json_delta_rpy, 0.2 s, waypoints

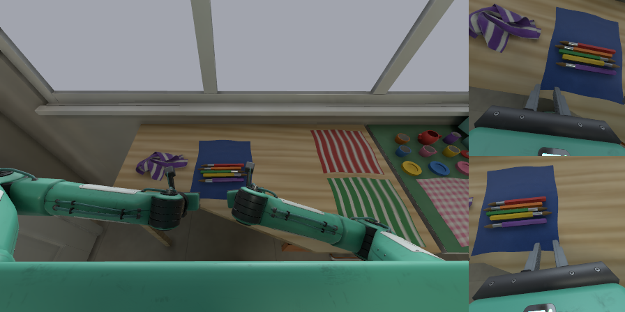R 430 -35 799, 57 0 -82, 8 -100 6, 25. L 420 160 794, 57 -1 -82, 0 -100 1, 27. Base. Head 0 52. Camera 129 1 1395, 61 0 -79, 0 -100 0

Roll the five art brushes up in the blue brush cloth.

{"right": {"position": {"x": 0.6, "y": -0.5, "z": -9.9}, "rotation": {"roll": 1.0, "pitch": -1.4, "yaw": -1.5}}, "left": {"position": {"x": 2.7, "y": -3.6, "z": -9.0}, "rotation": {"roll": 0.0, "pitch": -0.9, "yaw": 0.0}}, "base": {"forward": 0.0, "left": -0.1, "turn_left": 0.0}}
